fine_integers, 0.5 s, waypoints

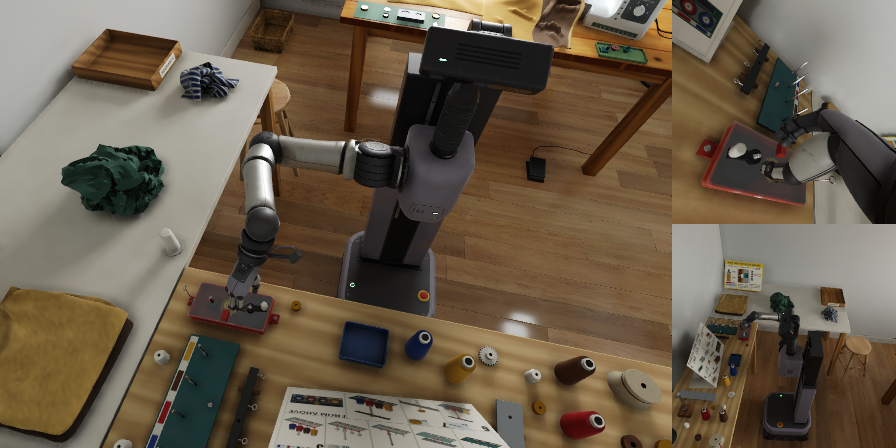R 433 -403 873, 0 1 -100, 91 -41 -1, 31, tips 13 18 104, 20 61 105, 5 61 106, -8 34 55. Base. Camera 761 -202 1728, -55 -3 -83, -14 99 6
43271,-40278,87333,-26289,-17061,9,3071,1272,1771,10427,1955,6098,10521,535,6106,10561,-840,3411,5515,0,0,0

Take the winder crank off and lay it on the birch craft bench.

43501,-40465,84940,-24664,-19542,-21,3073,1285,1739,10432,1953,6106,10519,535,6064,10516,-842,3418,5447,-11,-16,0
